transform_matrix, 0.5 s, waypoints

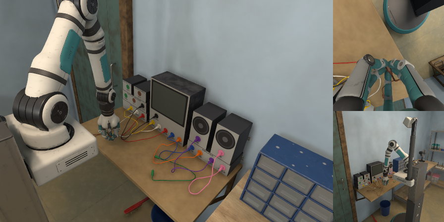R 368 152 98, 0 0 -100, -8 100 0, 15, tips 0 -16 143, 9 -3 146, 9 10 145, -11 13 145, -13 -4 146. Base. Camera -96 -623 853, 63 55 -55, 69 -72 7
matrix: -0.997 -0.079 0.002 0.368 -0.079 0.997 -0.002 0.152 -0.001 -0.002 -1.000 0.098; gripper: 0.015; thumb: 0.000 -0.016 0.143; index: 0.009 -0.003 0.146; middle: 0.009 0.010 0.145; ring: -0.011 0.013 0.145; little: -0.013 -0.004 0.146
base: 0.000 0.000 0.000

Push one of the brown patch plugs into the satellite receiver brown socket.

matrix: -0.986 -0.168 0.000 0.392 -0.168 0.986 -0.002 0.089 0.000 -0.002 -1.000 0.045; gripper: 0.001; thumb: 0.000 -0.003 0.136; index: -0.017 0.006 0.125; middle: -0.007 -0.009 0.127; ring: 0.005 -0.008 0.128; little: 0.014 0.005 0.126
